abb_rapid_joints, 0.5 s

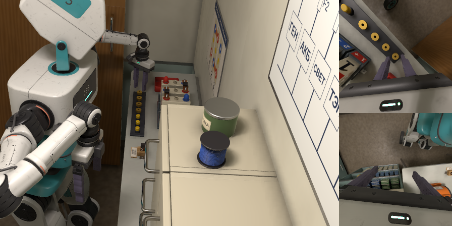R joints 113 74 -80 139 -61 105 -110, 261 -270 288, 0 0 -100, 0 100 0, 128. L joints 107 122 -114 96 80 -81 45, 169 651 55, 0 0 -100, -93 36 0, 40. Torso joints 390. Base. Camera 626 -1148 1253, -13 80 -59, 97 22 9
T_ROB_R: MoveAbsJ [113.2,73.9,-80.5,139.2,-61.0,105.0,-110.1], vmax, fine, tool0;
T_ROB_R: g_MoveTo 128.0;
T_ROB_L: MoveAbsJ [106.6,122.4,-114.2,95.7,80.0,-81.0,44.7], vmax, fine, tool0;
T_ROB_L: g_MoveTo 40.4;
Set_torso [390.4];
Set_base [0.0,0.0,0.0];

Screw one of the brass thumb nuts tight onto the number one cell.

T_ROB_L: MoveAbsJ [106.2,121.3,-118.8,94.1,80.2,-76.1,35.4], vmax, fine, tool0;
T_ROB_L: g_MoveTo 0.4;
